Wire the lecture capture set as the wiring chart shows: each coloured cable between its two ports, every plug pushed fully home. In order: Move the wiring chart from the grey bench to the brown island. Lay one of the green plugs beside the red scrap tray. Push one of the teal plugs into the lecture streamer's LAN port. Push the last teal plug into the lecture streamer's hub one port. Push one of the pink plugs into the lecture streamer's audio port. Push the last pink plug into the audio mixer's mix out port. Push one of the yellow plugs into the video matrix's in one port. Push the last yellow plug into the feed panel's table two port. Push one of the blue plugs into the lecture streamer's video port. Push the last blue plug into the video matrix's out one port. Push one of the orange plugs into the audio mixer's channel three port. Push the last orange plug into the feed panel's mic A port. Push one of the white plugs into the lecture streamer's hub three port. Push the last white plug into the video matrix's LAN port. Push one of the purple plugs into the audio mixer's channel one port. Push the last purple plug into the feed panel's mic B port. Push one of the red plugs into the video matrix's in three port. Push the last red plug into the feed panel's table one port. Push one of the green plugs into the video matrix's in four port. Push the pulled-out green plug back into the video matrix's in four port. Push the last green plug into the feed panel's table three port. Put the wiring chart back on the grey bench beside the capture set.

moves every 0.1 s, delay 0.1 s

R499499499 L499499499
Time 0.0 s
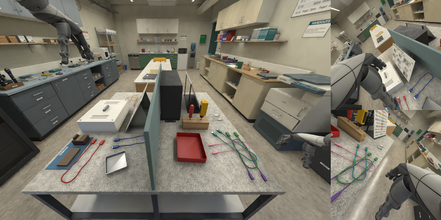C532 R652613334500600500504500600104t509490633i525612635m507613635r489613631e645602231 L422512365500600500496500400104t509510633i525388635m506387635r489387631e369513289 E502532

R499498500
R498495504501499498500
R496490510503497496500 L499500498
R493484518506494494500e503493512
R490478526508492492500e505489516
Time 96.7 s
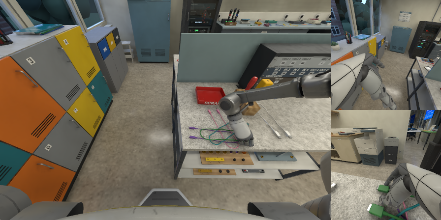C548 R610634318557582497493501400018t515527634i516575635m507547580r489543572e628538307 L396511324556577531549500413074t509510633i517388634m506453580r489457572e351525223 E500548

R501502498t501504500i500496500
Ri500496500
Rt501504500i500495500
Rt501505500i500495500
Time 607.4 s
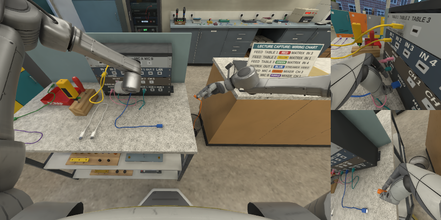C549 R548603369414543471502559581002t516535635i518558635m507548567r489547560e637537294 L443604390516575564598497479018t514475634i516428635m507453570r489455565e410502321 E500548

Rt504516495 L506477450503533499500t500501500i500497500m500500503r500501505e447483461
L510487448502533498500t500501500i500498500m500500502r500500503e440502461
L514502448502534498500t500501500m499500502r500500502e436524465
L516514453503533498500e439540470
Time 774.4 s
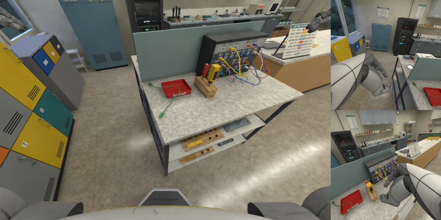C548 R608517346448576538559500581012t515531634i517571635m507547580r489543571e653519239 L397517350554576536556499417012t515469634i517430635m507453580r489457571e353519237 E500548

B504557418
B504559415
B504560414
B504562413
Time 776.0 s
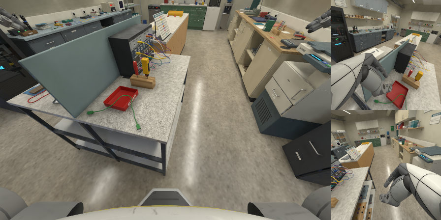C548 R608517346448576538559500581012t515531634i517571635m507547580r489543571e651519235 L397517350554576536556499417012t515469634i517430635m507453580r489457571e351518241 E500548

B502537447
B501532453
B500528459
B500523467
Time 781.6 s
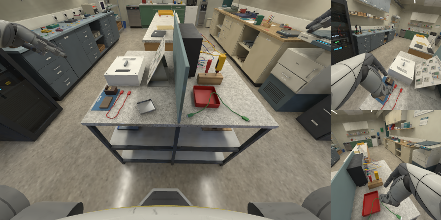C548 R608517346448577538559500581012t515531634i517571635m507547580r489543571e650519235 L406542361549573547570499428020t514474634i517424635m507453580r489457571e352516246 E500548

L520565519503485498500e513480548
L520565519503485498500
L519564520503484499500
L519564520504484499500
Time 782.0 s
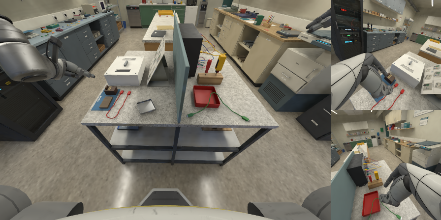C548 R608517346448577538559500581012t515531634i517571635m507547580r489543571e650519235 L415573371539570560584499446020t514474634i517424635m507453580r489457571e359508271 E500548

L520564521504484499500e535510584
L519565521504484499500e541522584
L519564522504485499500e545534578
L519563524504485499500e545544569
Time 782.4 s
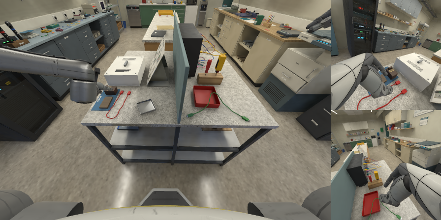C548 R608518346448577538559500581012t515531634i517571635m507547580r489543571e650519234 L422596379528566570593499463020t514474634i517424635m507453580r489457571e370513296 E500548

L517560524504485500500e546549560
L514551522503487500500
L511541520502490500500
L507529517502494500500
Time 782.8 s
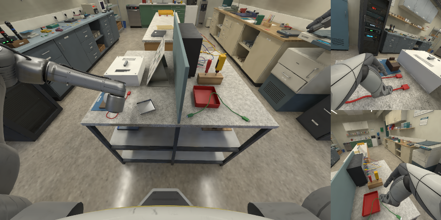C549 R608518346448576538559500581012t515531634i517571635m507547580r489543571e650519234 L428621391514562577598500482020t514474634i517424635m507453580r489457571e390534322 E500548

L504520514501497500500
L501511508
hold
hold
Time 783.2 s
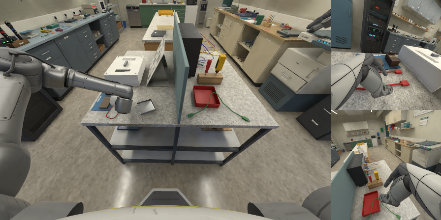C548 R608518346448576538559500581012t515531634i517571635m507547580r489543571e650519234 L430627395512562578599500485020t514474634i517424635m507453580r489457571e394540325 E500548

L499499499
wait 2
L498500500
hold
L498500500
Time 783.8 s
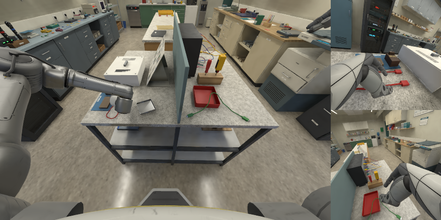C548 R608518346448576538559500581012t515531634i517571635m507547580r489543571e650519234 L429627395512562578599500485020t514474634i517424635m507453580r489457571e394540325 E500548

hold
hold
hold
L501500512
L502501525500501500500
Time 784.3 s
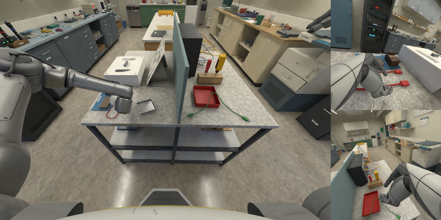C548 R608517346448576538559500581012t515531634i517571635m507547580r489543571e650519234 L430627397512562578599500485020t514474634i517424635m507453580r489457571e395540326 E500548

L503502532
L504502531501502500500
L504503527
L502505522
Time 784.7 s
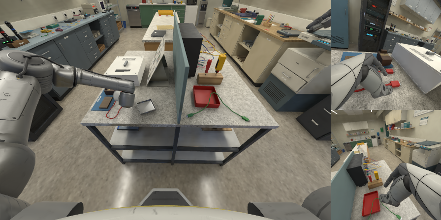C549 R608518346448576538559500581012t515531634i517571635m507547580r489543571e650519234 L431629409513561578599500483020t514474634i517424635m507453580r489457571e399543327 E500548

L501508516
L500510511
L500510506
L500509502
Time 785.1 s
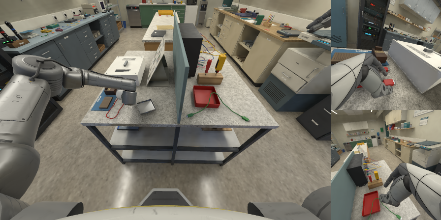C549 R608518346448576538559500581012t515531634i517571635m507547580r489543571e650519234 L432633416513561578599500483020t514474634i517424635m507453580r489457571e403548330 E500548

hold
L499503499
L498503499
Lt500502500
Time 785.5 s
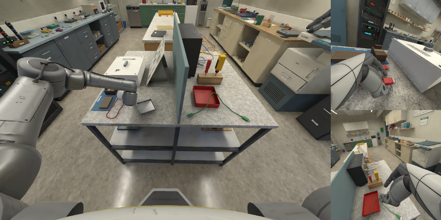C548 R608518346448576538559500581012t515531634i517571635m507547580r489543571e650519234 L432634416514561578598500483019t515473634i517424635m507453580r489457571e403549330 E500548

Lt500499500i499502500
Lt501496500i500505500
Li500505500
Li500506500
Lt501496500i500505500
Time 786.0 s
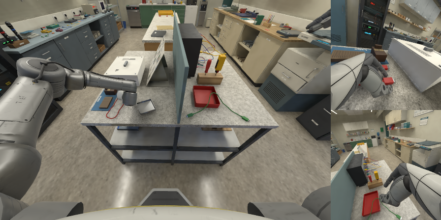C548 R608518346448576538559500581012t515531634i517571635m507547580r489543571e650519235 L432634416514561578598500483015t515472634i517429636m507453580r489457571e403549330 E500548

Lt501495500i500505500
Li501506500
Lt501494500i501506500
Lt501493500i500506500
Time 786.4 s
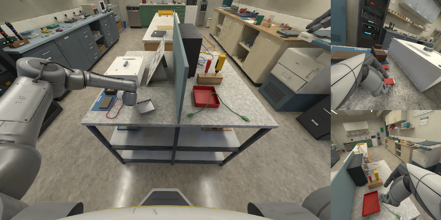C548 R607518346448576538559500581012t515531634i517571635m507547580r489543571e650519235 L433634416514561578598500482011t515471635i517436636m507453580r489457571e403549330 E500548

Lt501493500i500506500
Lt501493498i501505498
Lt501486496i502511496m500500497r500500498
Lt502480494i503516493r500500497
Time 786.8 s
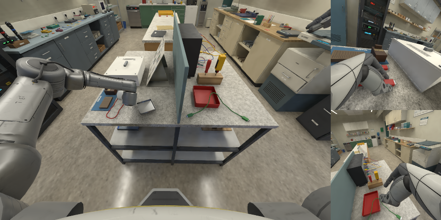C548 R607518346448576538559500581012t515531634i517571635m507547580r489543571e650519235 L432634416514561578598500482009t515471635i517438636m507453580r489457571e403549330 E500548

Lt502479494m500500496r500500497
Lt502479494i503517494m500500497r500500497
Lt502479494i503516494m500500497r500500497
Lt502479494m500500497r500500497
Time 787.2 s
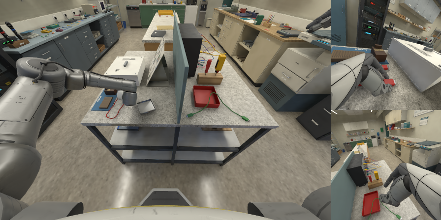C548 R607518346448576538559500581012t515531634i517571635m507547580r489543571e650519235 L433634416514561578598500482008t515470635i518439636m507453575r489457567e403549330 E500548

Lt502479494m500500497r500499497
Lt502479494m500500497r500499497
Lt502479494m500500497r500499497
Lt502479494m500500497r500499497
Lt502479494m500500497
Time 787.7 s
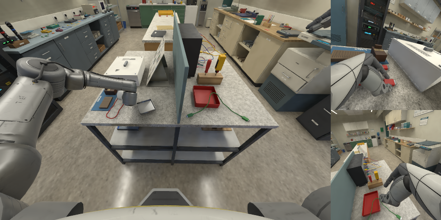C548 R607518346448576538559500581012t515531634i517571635m507547580r489543571e650519235 L433634416514561578598500483008t515470635i519439636m507452571r489455562e403549330 E500548

Lt502479494m500499498r500499499
hold
hold
L497486499t504470490i503524489r500499500
L497468498t505465486i504530485e495476497
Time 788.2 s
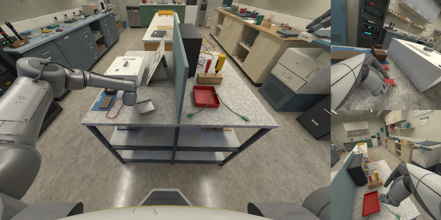C548 R607518346448576538559500581012t515531634i517571635m507547580r489543571e650519235 L432634416514561578598500483008t515469635i519439636m507452568r489454561e403547330 E500548

L499447495t505464486i505531484e492461494
L499437490t504467487i505528486m500500499
L499431484t505465486i506531484
L498431479t505465486
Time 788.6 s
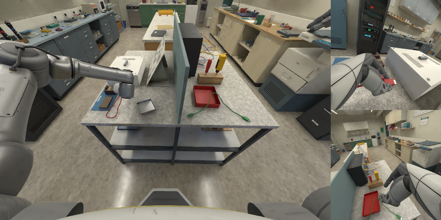C549 R608517346448576538559500581012t515531634i517571635m507547580r489543571e650519234 L432612413513561578598500483007t515468635i518439636m507451568r489453561e397530325 E500548

L497433476t505465486
L497435474t505465486
L497435471t505465486e483460472
L497435469t505465486e484462470
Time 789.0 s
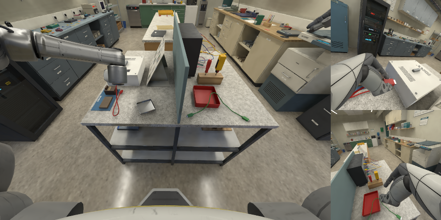C548 R608517346448576538559500581012t515531634i517571635m507547580r489543571e650519234 L431585403514561578598500483007t515469635i517439636m507451567r489453561e389513314 E500548

L497435467t505465486e484466468
L497437465t505465486e484470467
L497439463t505465486e483473465
L496440461t505465486e485476464
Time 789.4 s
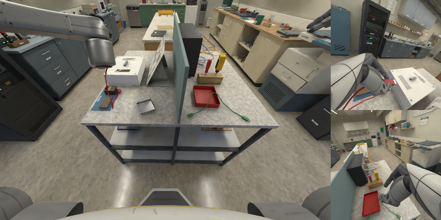C548 R608517346448576538559500581012t515531634i517571635m507547580r489543571e650519234 L431562392514561578598500483007t515469635i517439636m507451567r489453561e383502304 E500548

L496442459t505465486e485479463
L496443456t504465486e486482463
L496445453t504465486e486485463
L496447451t504465486e487487464
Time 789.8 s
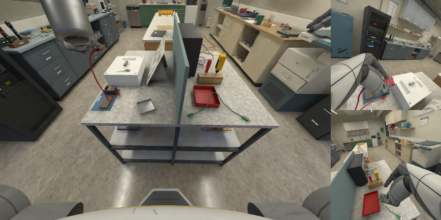C548 R608517346448576538559500581012t515531634i517571635m507547580r489543571e650519234 L429535373514561578598500483007t515469635i517439636m507451567r489453561e375492284 E500548

L496449450t504465486
L496450448t504465486
L496453448t504465486
L496457449499500500500t504465486
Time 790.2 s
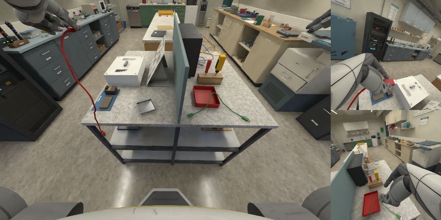C548 R608517346448576538559500581012t515531634i517571635m507547580r489543571e650519235 L428514352514561578598500482007t515469635i517439636m507451567r489453561e370489270 E500548

L496464455t504465486
L497470462t504465486
L498477471t504465486e498496485
L498483478t504465486
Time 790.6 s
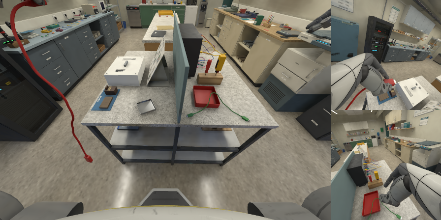C548 R608517346448576538559500581012t515531634i517571635m507547580r489543571e650519235 L426501337514561578598500482007t515469635i517439636m507451567r489453561e368488264 E500548

L498491486t504465486
Lt504468488i506529486r500500499
Lt503475492i504522491
Lt502482495i503515495
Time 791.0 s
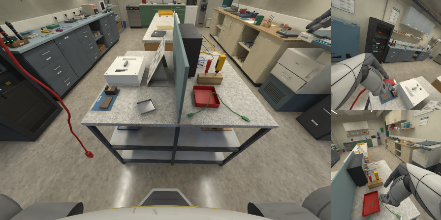C548 R608517346448576538559500581012t515531634i517571635m507547580r489543571e650519235 L426497331514561578598500482007t515469635i517439636m507451567r489453561e367488260 E500548

L499499499t502482495
Lt502482495i502516494
Lt502483495i502517493
Lt502483495
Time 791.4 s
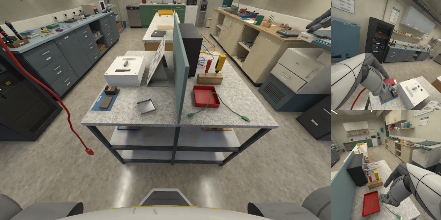C548 R608517346448576538559500581012t515531634i517571635m507547580r489543571e650519235 L426497331514562578598500483007t515468634i518438636m507451567r489454560e367487260 E500548

Lt502483495
Lt502483495
hold
hold
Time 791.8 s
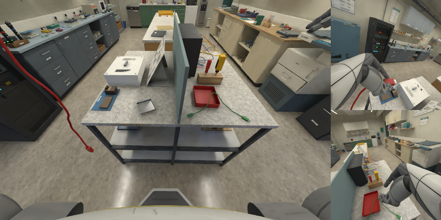C548 R608517346448576538559500581012t515531634i517571635m507547580r489543571e650519235 L426497331514561578598500483007t515468634i518438636m507451567r489454560e367487260 E500548

hold
hold
hold
hold
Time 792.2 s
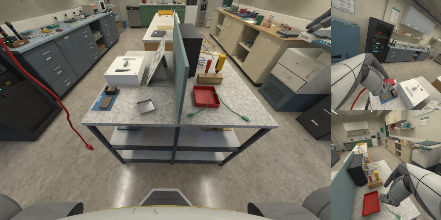C548 R608517346448576538559500581012t515531634i517571635m507547580r489543571e650519235 L426497331514561578598500483007t515468634i518438636m507451567r489454560e367487260 E500548

hold
hold
hold
hold
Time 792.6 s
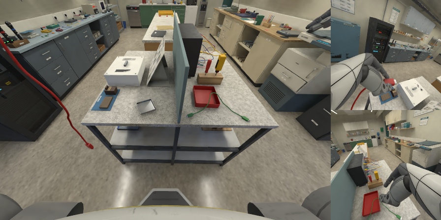C548 R608517346448576538559500581012t515531634i517571635m507547580r489543571e650519235 L426497331514561578598500483007t515468634i518438636m507451567r489454560e367487260 E500548

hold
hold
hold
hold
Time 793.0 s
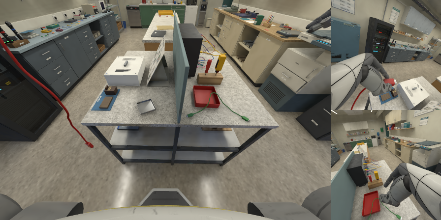C548 R608517346448576538559500581012t515531634i517571635m507547580r489543571e650519235 L426497331514561578598500483007t515468634i518438636m507451567r489454560e367487260 E500548

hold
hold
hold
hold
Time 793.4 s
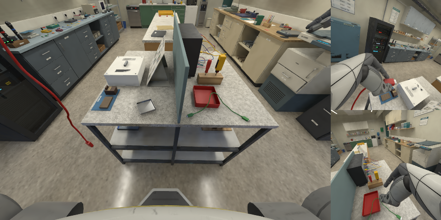C548 R608517346448576538559500581012t515531634i517571635m507547580r489543571e650519235 L426497331514561578598500483007t515468634i518438636m507451567r489454560e367487260 E500548

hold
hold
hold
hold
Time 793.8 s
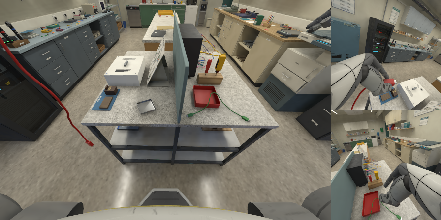C548 R608517346448576538559500581012t515531634i517571635m507547580r489543571e650519235 L426497331514561578598500483007t515468634i518438636m507451567r489454560e367487260 E500548

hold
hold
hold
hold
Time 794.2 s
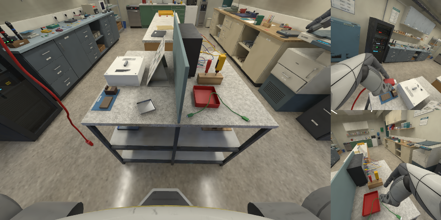C548 R608517346448576538559500581012t515531634i517571635m507547580r489543571e650519235 L426497331514561578598500483007t515468634i518438636m507451567r489454560e367487260 E500548

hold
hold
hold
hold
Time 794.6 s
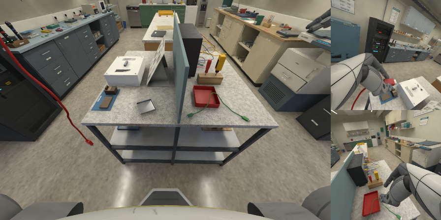C548 R608517346448576538559500581012t515531634i517571635m507547580r489543571e650519235 L426497331514561578598500483007t515468634i518438636m507451567r489454560e367487260 E500548

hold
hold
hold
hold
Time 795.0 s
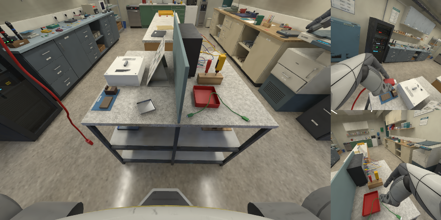C548 R608517346448576538559500581012t515531634i517571635m507547580r489543571e650519235 L426497331514561578598500483007t515468634i518438636m507451567r489454560e367487260 E500548

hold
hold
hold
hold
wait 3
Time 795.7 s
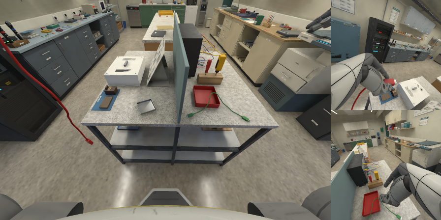C548 R608517346448576538559500581012t515531634i517571635m507547580r489543571e650519235 L426497331514561578598500483007t515468634i518438636m507451567r489454560e367487260 E500548

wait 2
B500498500
B501493500
Lt505483496 B502487500
Lt505483496 B503480500
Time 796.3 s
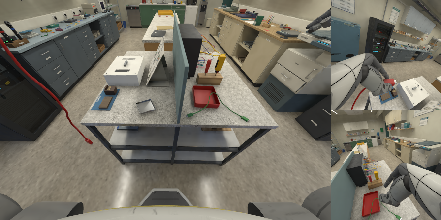C548 R608517346448577538559500581012t515531634i517571635m507547580r489543571e651519235 L426497331514561578598500483007t515468634i518438636m507451567r489454560e368488261 E500548

Lt505483496 B504473499
Lt505482495 B506467499
Lt505482495 B506461499
Lt505482495 B507456499
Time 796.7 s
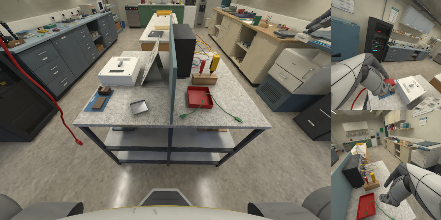C548 R608517346448577538559500581012t515531634i517571635m507547580r489543571e651519235 L426497331514561578598500483008t515469635i518438636m507451567r489454560e368487260 E500548

Lt505483495 B508451499
Lt505482495 B509446499
Lt505483495 B509441499
Lt505483495 B509437499
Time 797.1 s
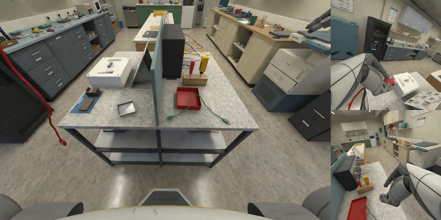C548 R608517346448577538559500581012t515531634i517571635m507547580r489543571e651519235 L426497331514561578598500483007t515468635i518438636m507451567r489454560e368488260 E500548

Lt505483495 B510434499
Lt505483495 B511432499
Lt505483495 B511429498
Lt505483495 B511427498
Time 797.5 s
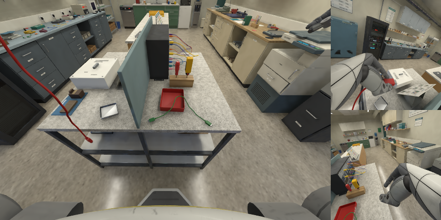C548 R608517346448576538559500581012t515531634i517571635m507547580r489543571e647519235 L426497331514561578598500483007t515468635i518438636m507451567r489454560e364488260 E500548

Lt505483495 B512426499
Lt505483495 B512426499
Lt505483495 B512426499
Lt505483495 B511427498
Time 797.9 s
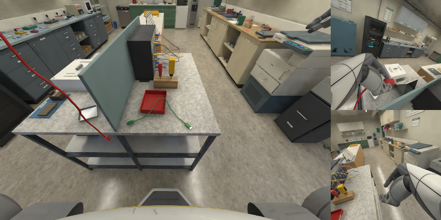C548 R608517346448576538559500581012t515531634i517571635m507547580r489543571e650519235 L426497331514562578598500483007t515468635i518438636m507451567r489454560e367487260 E500548

Lt506483495 B511428498
Lt506483495 B511430499
Lt506483496 B511433499
Lt506483496 B510436499
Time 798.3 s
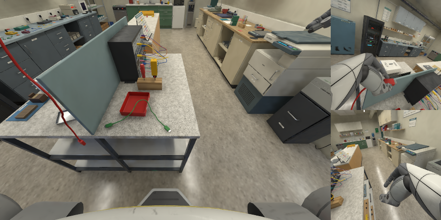C548 R608518346448576538559500581012t515531634i517571635m507547580r489543571e650519235 L426497331514561578598500483007t515468635i518438636m507451567r489454560e367487260 E500548

Lt506483496 B509440499
Lt506482495 B509444499
Lt506482495 B508448499
Lt506482495 B507453499
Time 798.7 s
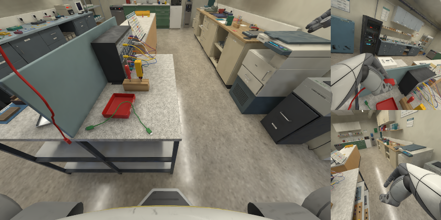C548 R607517346448576538559500581012t515531634i517571635m507547580r489543571e650519235 L426497331514561578598500483008t515468635i518438636m507451567r489454560e367488260 E500548

Lt506482495 B506459499
Lt506482495 B506465499
Lt506482495 B505471499
Lt506482495 B503477500
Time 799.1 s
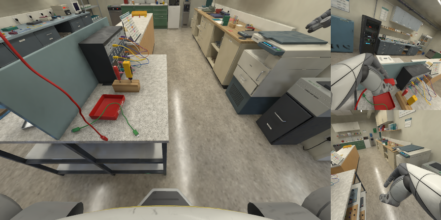C548 R607518346448576538559500581012t515531634i517571635m507547580r489543571e648519235 L426497331513561578598500483008t515468635i518438636m507451567r489454560e365488260 E500548

Lt506482495 B502483500
Lt506482495 B502490500
Lt506482495
Lt506482495 B500497504
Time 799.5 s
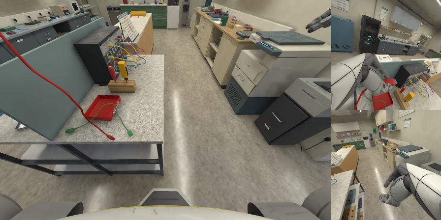C548 R607518346448576538559500581012t515531634i517571635m507547580r489543571e649519235 L426497331513561578598500483008t515468635i518438636m507451567r489454560e366488260 E500548

Lt507482495 B500493511
Lt507482495 B500487519
Lt507482495 B500482525
Lt507482495 B501478532
